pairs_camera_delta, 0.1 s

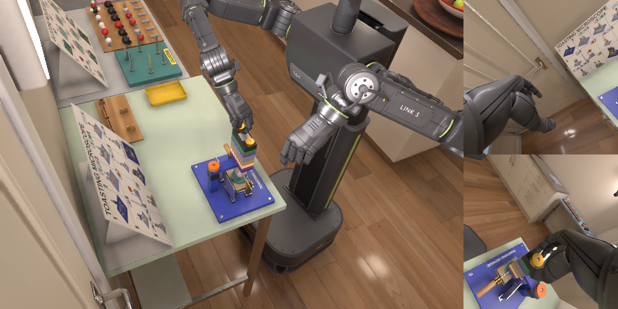R 22 -86 1121, -9 63 77, 72 57 -39, 29, tips 13 18 104, 20 60 105, 5 60 105, -8 33 53, -18 33 49. L 140 6 828, -6 64 76, 84 -38 39, 33, tips 13 -8 105, 12 -70 105, 5 -37 62, -9 -34 56, -18 -33 50. Base. Camera 1046, 6 -64 -76

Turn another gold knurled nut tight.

R: position x=+3 y=+0 z=-1 rotation rx=+1.4 ry=-15.2 rz=-20.2 grip=-1 thumb thumb_x=-1 thumb_y=+0 thumb_z=+0 middle middle_x=+0 middle_y=-1 middle_z=+0 ring ring_x=+0 ring_y=+0 ring_z=+1 little little_x=+0 little_y=+0 little_z=+0 | L: position x=+1 y=+0 z=+0 grip=-1 thumb thumb_x=+0 thumb_y=+0 thumb_z=+0 index index_x=+0 index_y=+0 index_z=+0 middle middle_x=+0 middle_y=+0 middle_z=+0 ring ring_x=+0 ring_y=+0 ring_z=+0 little little_x=+1 little_y=+0 little_z=-1 | base forward=+0 left=+0 turn_left=+0.0
